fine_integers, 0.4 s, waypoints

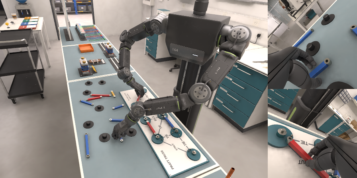R 185 -254 34, -3 5 -100, -48 88 5, 6, tips 14 34 105, 18 54 107, 2 52 106, -9 34 55, -18 33 50. L 529 -116 13, 0 0 -100, -84 54 0, 30, tips 13 -18 104, 19 -61 105, 5 -61 105, -8 -34 56, -18 -33 50. Base. Camera 980 321 737, -66 -51 -55, -63 77 3
18477,-25400,3440,7744,-30273,-810,641,1359,3418,10483,1826,5392,10674,242,5245,10630,-860,3412,5536,-1823,3295,5009,52882,-11554,1321,14975,-27591,-30,3004,1275,-1834,10422,1948,-6093,10546,476,-6104,10532,-822,-3370,5603,-1775,-3317,4978,0,0,0

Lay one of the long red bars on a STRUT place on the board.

18486,-25338,3071,7751,-30287,-795,0,1321,5464,9602,1764,4403,10394,320,4381,10297,-862,3416,5520,-1802,3295,5005,52870,-11546,1344,14975,-27590,-30,1434,1375,-3084,10422,1847,-5593,10546,276,-5454,10582,-824,-3375,5612,-1766,-3343,4996,-2,9,3
